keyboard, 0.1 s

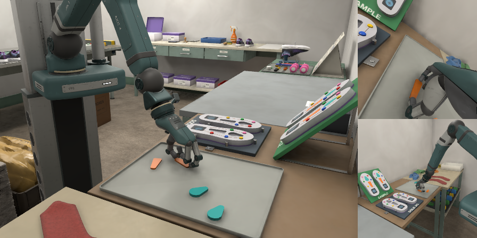R 12 383 713, 1 100 6, 67 4 -74, 31, tips 16 15 109, 16 79 109, 6 43 71. Camera 388, 0 34 94, 100 0 0

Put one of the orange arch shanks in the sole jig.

> x15
